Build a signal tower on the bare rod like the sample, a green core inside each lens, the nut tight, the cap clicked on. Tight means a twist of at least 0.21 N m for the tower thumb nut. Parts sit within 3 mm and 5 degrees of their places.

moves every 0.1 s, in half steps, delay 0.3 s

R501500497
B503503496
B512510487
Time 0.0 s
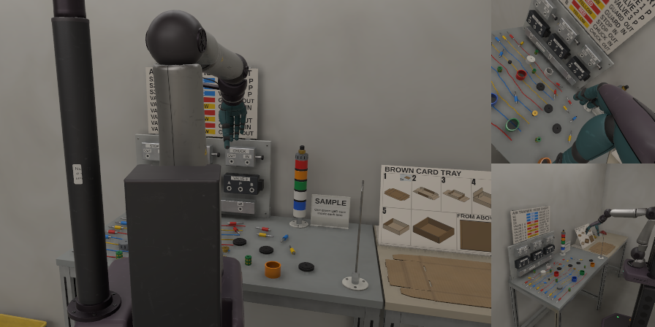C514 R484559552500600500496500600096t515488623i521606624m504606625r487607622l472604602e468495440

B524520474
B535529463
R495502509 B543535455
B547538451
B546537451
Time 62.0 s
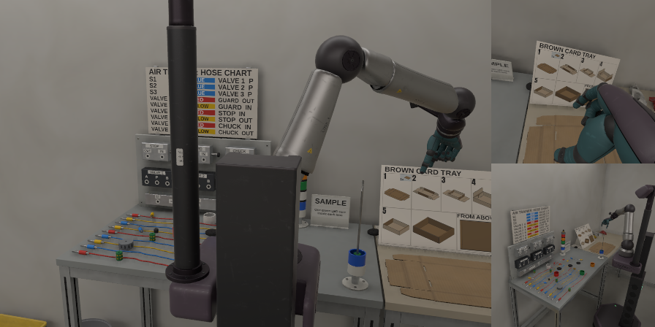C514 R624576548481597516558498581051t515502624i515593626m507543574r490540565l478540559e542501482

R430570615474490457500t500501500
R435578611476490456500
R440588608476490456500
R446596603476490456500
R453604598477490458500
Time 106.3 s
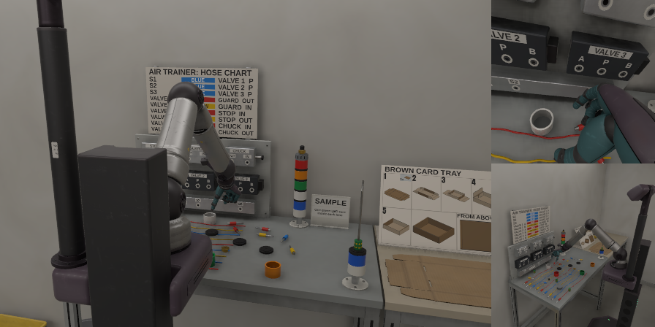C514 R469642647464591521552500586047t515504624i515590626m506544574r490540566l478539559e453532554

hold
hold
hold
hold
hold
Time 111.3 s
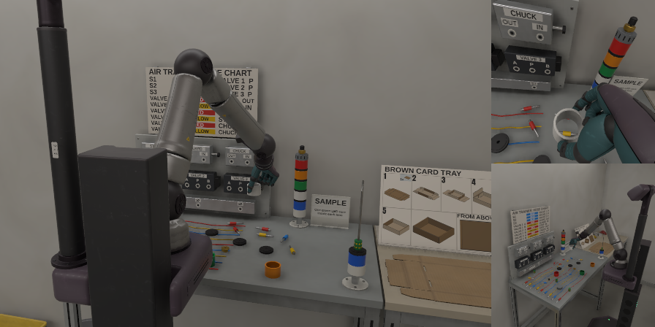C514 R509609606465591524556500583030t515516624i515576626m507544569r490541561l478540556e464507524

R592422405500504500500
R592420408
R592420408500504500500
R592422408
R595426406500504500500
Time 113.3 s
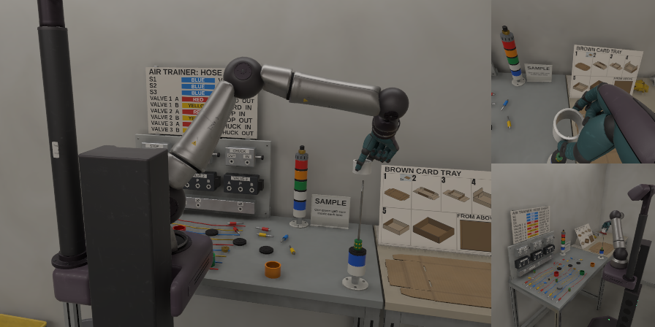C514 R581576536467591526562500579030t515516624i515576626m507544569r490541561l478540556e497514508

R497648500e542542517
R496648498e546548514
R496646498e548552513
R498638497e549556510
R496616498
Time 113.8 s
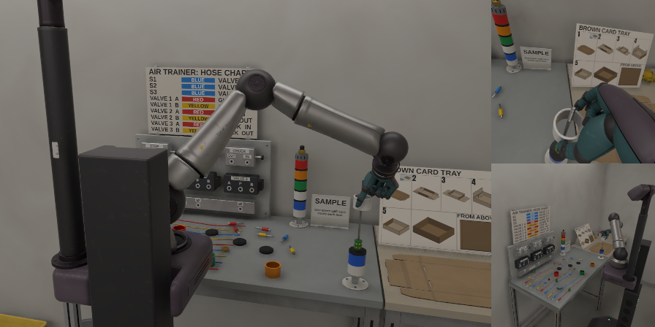C514 R581607536466591526562500579030t515516624i515576626m507544569r490541561l478540556e505522511

R496590498
R496556498
hold
hold
R497500500
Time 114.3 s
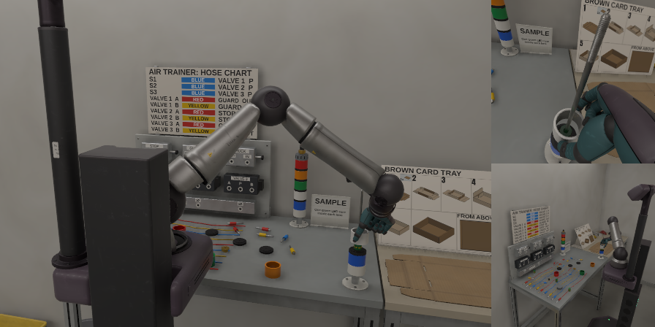C514 R581626535466591526562500579030t515516624i515576626m507544569r490541561l478540556e513531513

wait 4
R494496499
hold
hold
R497498500
hold
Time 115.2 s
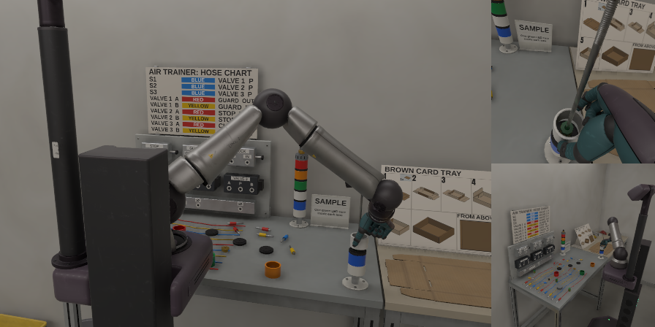C514 R581627535467591526562500579030t515516624i515576626m507544569r490541561l478540556e513531513

hold
R496500498
R495502496
R495504496
R495504496
R495506496
R496510498
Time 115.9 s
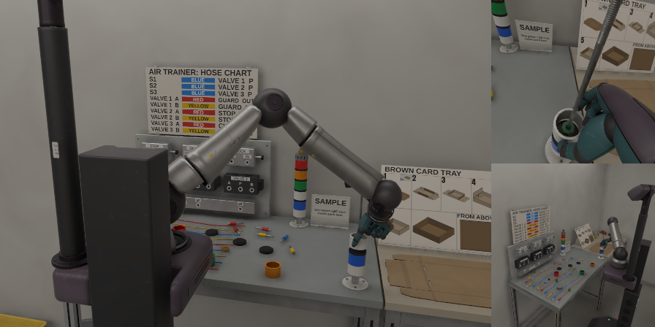C514 R580628535467591526562500579030t515516624i515576626m507544569r490541561l478540556e513531513

R496510498
R497508500
hold
hold
hold
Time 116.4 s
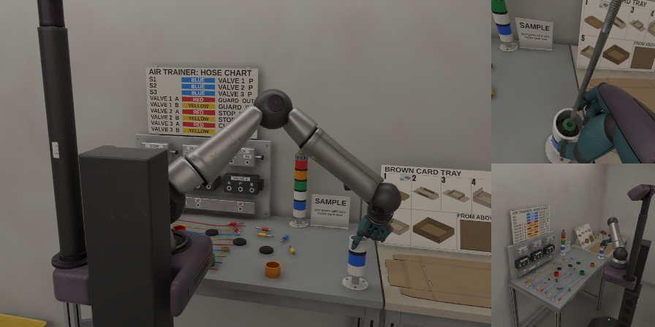C514 R580629535467591526562500579030t515516624i515576626m507544569r490541561l478540556e513532513

R497500500500496500500t500504500i500497500
R499500498500492500500t500501500i500499500
R499498498500490500500t500499500i500501500
R500496497500492500500t500497500i500503500
R510488486t500495500i500505500
R521478471t500485500i500515500m500500502r500500502l500500501
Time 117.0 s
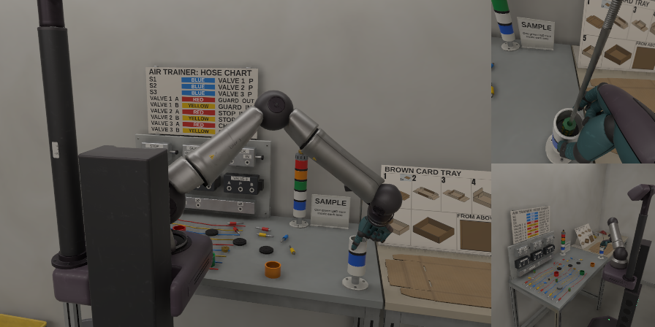C514 R580630535466591524559500581031t515515625i515578626m507544569r490541561l478540556e514533512

R525464448t500488500m500500504r500499503l501499503
R518456431
R485452420m499500503r500500502l501499503e492474471
R451454420502498499500r500500502
R415466435
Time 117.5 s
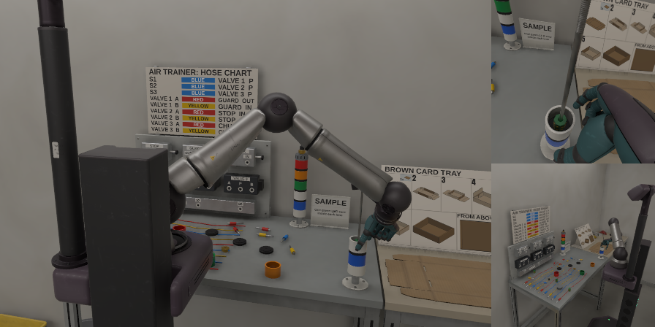C514 R584626529465591524558500582051t515502625i515592626m507544572r490540564l479539558e516533509

R395478459500496500500m500500501
R384498499
R382514534500494503500e442452522
R386528568501494502500e445464534
R398536587500492500500
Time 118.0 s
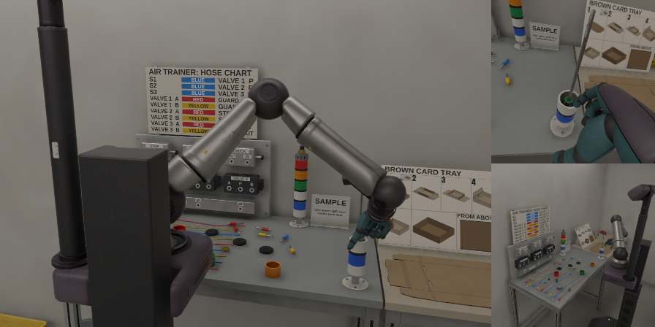C514 R567620519466591524557500582052t515501625i515593626m506544574r490540566l479539560e508522506

R407540600500490500500
R414542607500486500500
R416546611500484500500
R420546613500482500500
R424546615500480500500i500499500
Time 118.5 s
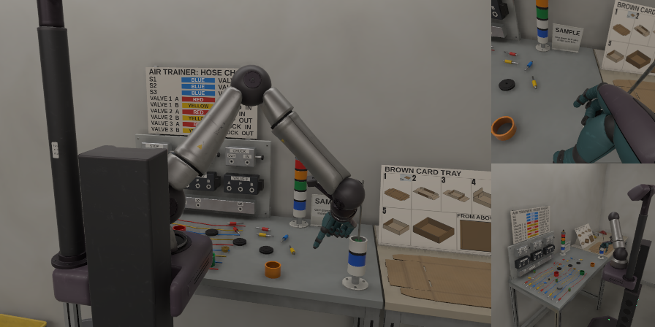C514 R548627537464591522551500586052t515501625i515593626m506544574r490540566l479539560e499517513

R426546616500478500500
R428546617500476500500
R428544617500474500500e487530561
R429546618500474500500
R431544617500474500500
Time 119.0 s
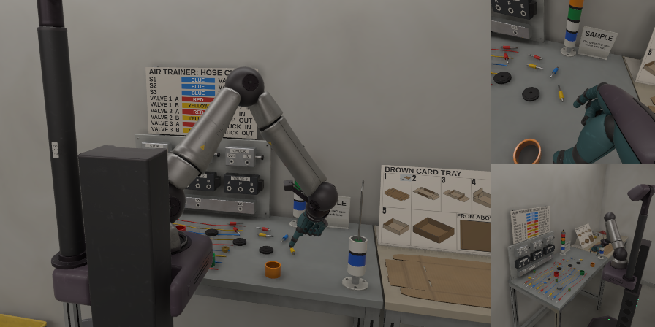C514 R535636557461591517540500592052t515501625i515592626m506544574r490540566l479539560e496519522

R433544616500478500500
R439540607502482499500
R447534591
R459526570
R474516543
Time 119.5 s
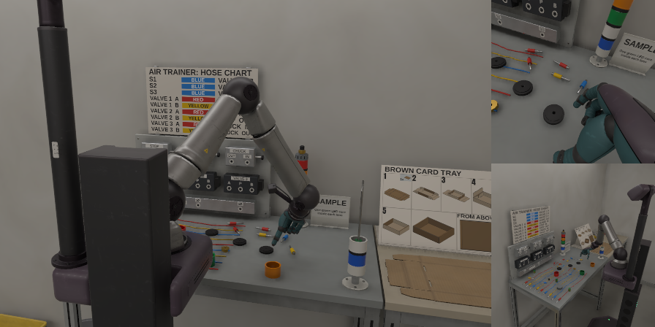C514 R521646582458590509523501597052t515501625i515592626m506544574r490540566l479539560e493526533

hold
R495502506
R497500500500500500500
hold
hold
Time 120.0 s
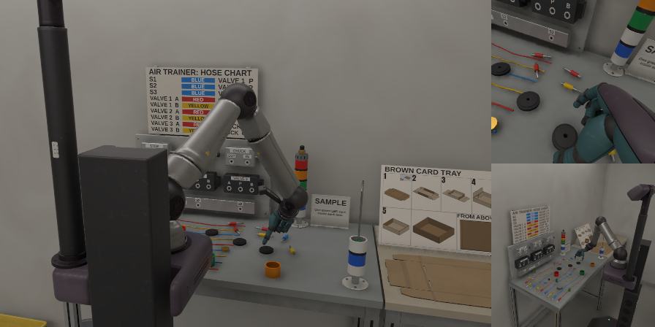C514 R517649590459591509522500598052t515501625i515592626m506544574r490540566l479539560e492529537

R500516497t500504500i500496500
R500532497
R499548496t500504500
R499554498t500504500i500496500
R499548498t500504500i500496500e517538517
R499538498t500504500i500496500
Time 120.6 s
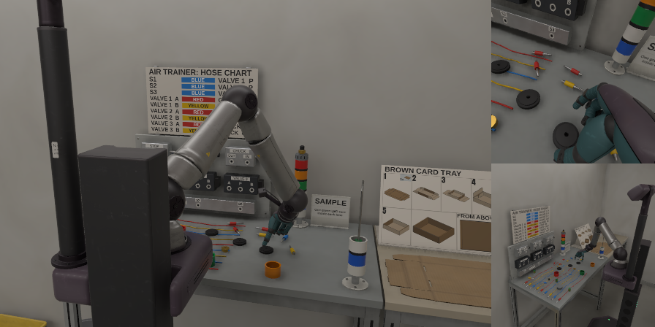C514 R516653589458591509522500598047t515504625i515588626m506544574r490540566l479539560e494532538

R499522498t500504500i500496500
Ri500496500
Rt500503500i500496500
Rt500503500i500496500
Rt500503500i500495500
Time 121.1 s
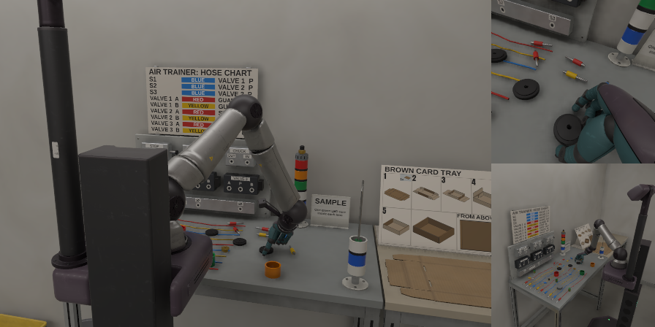C514 R516660589458591509521500598038t515510625i515582626m506544574r490540566l479539560e496537541

Rt500503500i500495500
Rt500504500i500494500
Rt500504500i500494500
Rt500499500i500499500
Rt500504499i500495499m500500499
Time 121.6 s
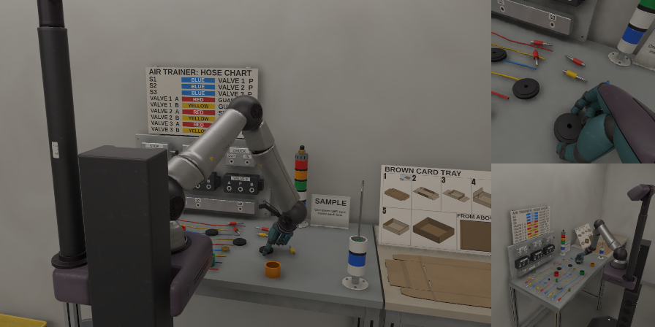C514 R516660589458591509522500598031t515513625i515576626m506544574r490540566l479539560e496537541

Rt501509499i501491498m500500497r500500497l500500498
Rt501513499i501488498
R500500497m500500497r500500497l501500497
Rt500513498i501488498m500500497r500500497l501501497
Rm500500497r500500497
Rm500500497r500500497l500500498
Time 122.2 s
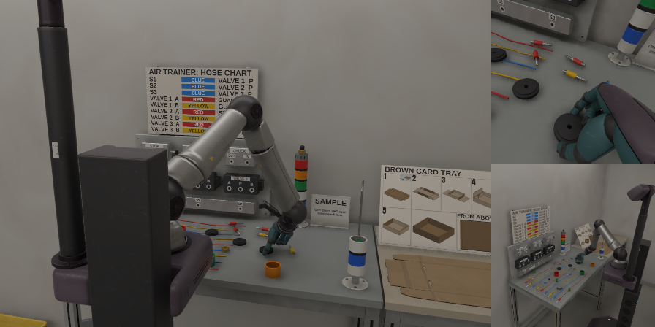C514 R516660589459591509522500598029t515515625i515574625m506544571r490540563l479539558e496537541

Rm500500497r500500497l500500498
hold
Rm500500497r500501497l500501498
hold
R500488497t500510499i501490498m500500497l500501498
R502468496t500508500i501491499m500501498r499501499
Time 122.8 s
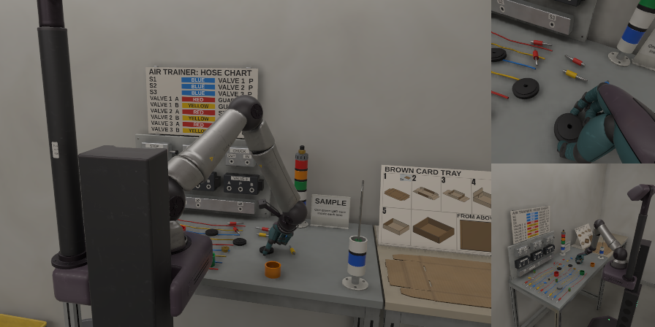C514 R517660589458591509522500598029t515515624i515574625m506544565r490541558l479540553e496538541

R509438491t500507500i501493499m500501499r499502499l500501499
R517410483500502500500t500506499i501494499m500500501r500501500
R529388472500504500500t500506499m500500502r500500501l500500501
R541378461500508500500i501495499m500499503r500499502l501499502
R551378451500510500500t500505500r500499502e465432451
R561382444500514500500m500500502r500500502l501499502e471440452
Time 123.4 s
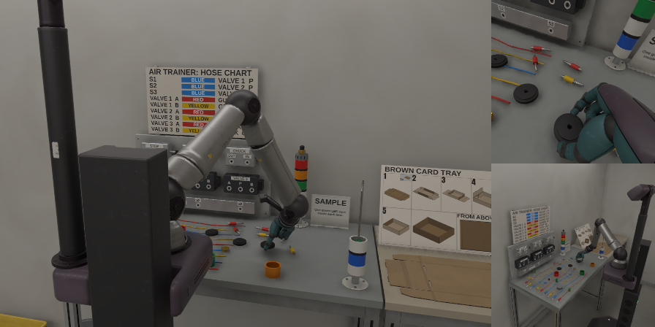C514 R519648587459591510523500597030t515514624i515574625m506544564r490542557l478542552e493529536

R566384441500514500500m500500502r500500502e474446452
R568388437500516503500i500496500e478452452
R571390435498518501500l500500501
R573390434498520501500m500500501r500500501
R571390435500520500500
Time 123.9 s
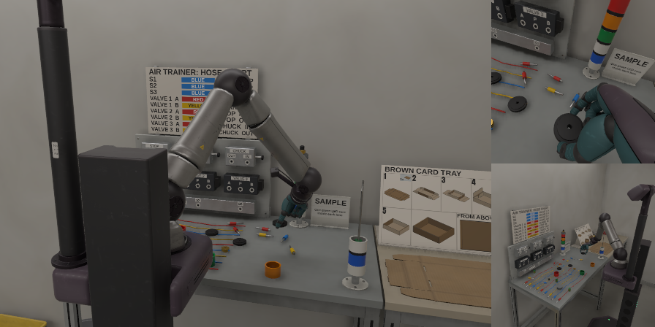C514 R530627579460591513530500595030t515514625i515574625m506544567r490542560l479540554e487517526

R570390436500520500500
R570388436500520500500
R570386436500520500500
R568386437500520500500
R568388437500518500500
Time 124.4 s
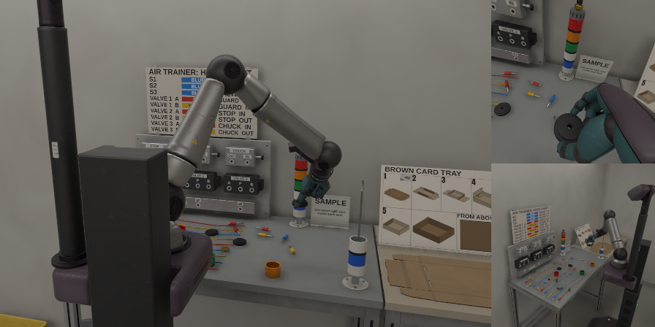C514 R544606566462591518543500590030t515514625i515574626m506544568r490541561l478540555e483510517

R570390436500518500500e502492479
R573394434500516500500e513500484
R581404428500516500500
R587420422500514500500
R590448419500512500500
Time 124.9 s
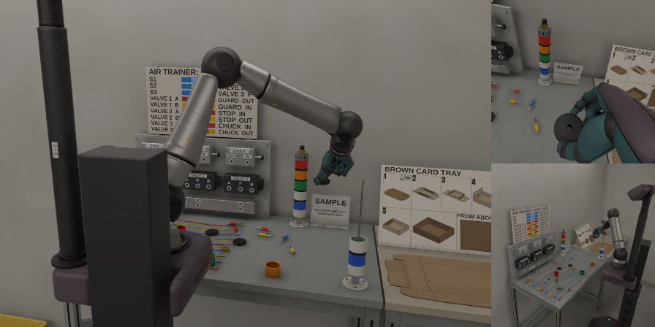C514 R558584554464591523554500584030t515514625i515574626m506544568r490541561l478540555e483507511

R587480422500510500500
R570508436
R549530455
R526534474
R511526487
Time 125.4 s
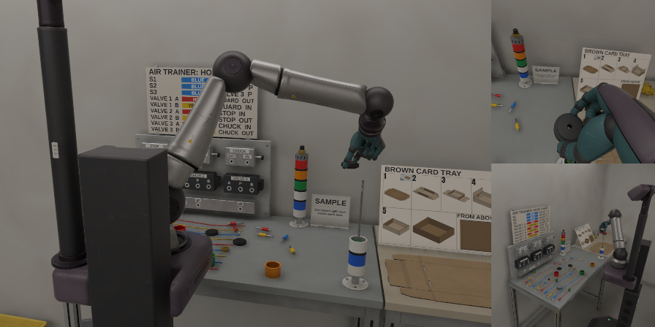C514 R577572539467591526562500579030t515514625i515574626m506544568r490541561l478540555e493511508

hold
hold
hold
hold
hold
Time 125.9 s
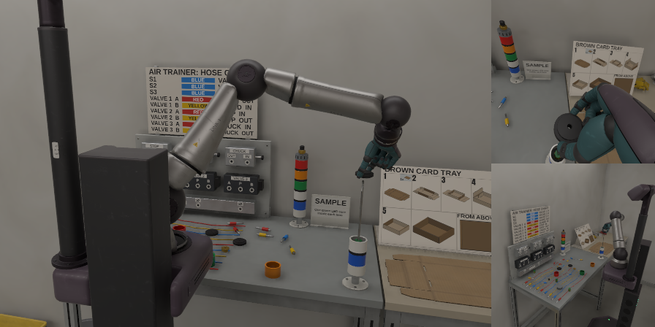C514 R581577536467591526562500579030t515514625i515574626m506544568r490541561l478540555e498514508

hold
hold
R494496499
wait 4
R497504500
R497508500
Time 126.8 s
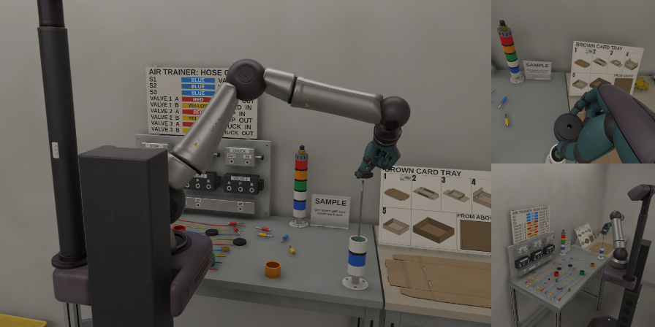C514 R580577536467591526562500579030t515514625i515574626m506544568r490541561l478540555e497514508

R497510500
R497510500
R496512498
R496516498
R496526498
R497538500
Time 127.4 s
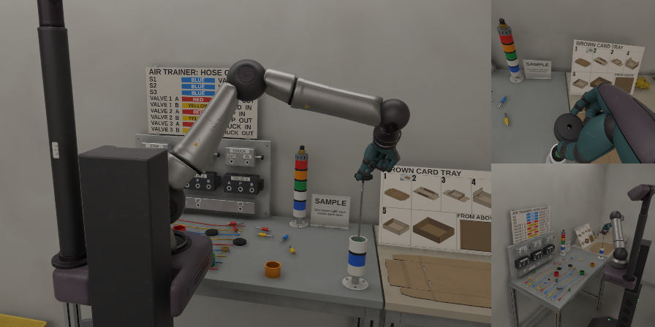C514 R580579536467591526562500579030t515514625i515574626m506544568r490541561l478540555e497514508

R497564500e516518513
R499588498e523524515
R498612497e532532517
R497626500e539538514
R496634498e542544512
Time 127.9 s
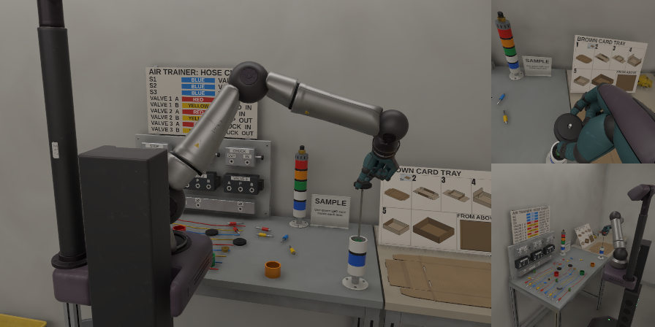C514 R580591536467591526562500579030t515514625i515574626m506544568r490541561l478540555e500516509

R497632500e544548510
R496620498e543546509
R496602498e537542508
R496574498
R497550500
